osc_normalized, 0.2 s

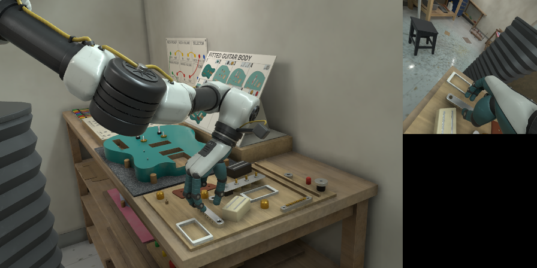R 217 -503 887, 0 0 -100, -77 64 0, 23, tips 15 28 124, 24 66 125, 6 66 125, -10 40 66, -21 39 59. Base. Camera -448 -788 1272, 88 38 -30, 38 -92 -7

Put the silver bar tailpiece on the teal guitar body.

[-0.004, -0.003, -0.079, 0.000, 0.000, 0.000, 0.52, 0.000, 0.000, 0.000, 0.000, 0.000, 0.000, 0.000, 0.000, 0.000, 0.000, 0.000, 0.000, 0.000, 0.000, 0.000, 0.000, 0.000, 0.000]
